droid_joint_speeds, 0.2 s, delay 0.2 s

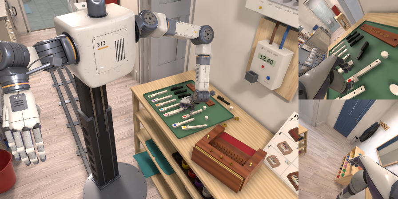R joints 116 95 -83 132 -101 94 -127, 390 -410 577, 0 0 -100, 94 -34 0, 96, tips 15 -12 123, 21 106 124, 4 106 125, -13 107 122, -28 104 102. L joints 45 68 -110 91 78 -67 -163, 191 472 53, -2 0 -100, 97 -24 -2, 31, tips 15 -24 124, 23 -69 126, 6 -70 125, -10 -41 66, -21 -39 59. Torso joints 912. Base. Camera 907 -490 1056, -59 52 -61, 66 75 0

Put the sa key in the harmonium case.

[0.00, 0.01, 0.00, 0.00, 0.00, 0.00, 0.00, 0.00, 0.000, 0.000, 0.000, 0.000, 0.000, 0.000, 0.000, 0.000, 0.000, 0.000, 0.000, 0.000, 0.000, 0.000, 0.000, -0.09, -0.13, 0.01, -0.20, 0.03, 0.08, -0.04, 0.68, 0.000, 0.000, 0.000, 0.000, 0.000, 0.000, 0.000, 0.000, 0.000, 0.000, 0.000, 0.000, 0.000, 0.000, 0.000, 0.000, 0.000, 0.000, 0.00]
